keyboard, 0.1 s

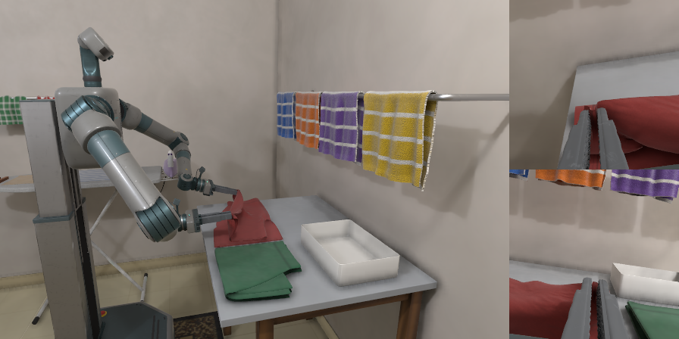R -108 480 1171, 97 -6 25, 25 0 -97, 8. L -109 508 1561, 93 28 24, 25 0 -97, 10. Base. Camera 1392, 0 24 97, 100 0 0

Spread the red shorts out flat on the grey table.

R> d13 r12 w3 l2 x4 L> d7 r7 w2 l1 x5
